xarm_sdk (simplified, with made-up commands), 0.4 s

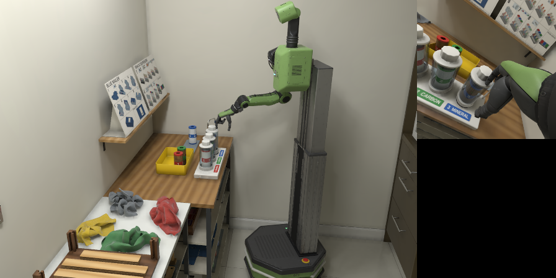R 381 -286 203, 17 0 -99, 94 -29 16, 47, tips 15 0 124, 17 80 126, 6 43 74, -10 40 66. Base. Camera 844 2258 1141, -14 -92 -37, -99 15 -1
arm.set_servo_cartesian([380.6, -286.0, 202.9, 170.9, -3.0, 73.1])
arm.set_gripper_position(413)
arm.move_thumb(14.8, -0.2, 124.4)
arm.move_index(17.2, 79.5, 126.4)
arm.move_middle(6.2, 43.2, 73.8)
arm.move_ring(-10.1, 40.0, 66.1)
base.move(0.0, 0.0, 0.0)

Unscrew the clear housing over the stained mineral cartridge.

arm.set_servo_cartesian([413.5, -292.7, 199.7, 176.9, -2.1, 65.1])
arm.set_gripper_position(462)
arm.move_index(11.4, 91.7, 125.1)
arm.move_middle(6.2, 43.3, 73.7)
arm.move_ring(-10.1, 40.0, 65.4)
base.move(0.1, 0.0, -0.1)
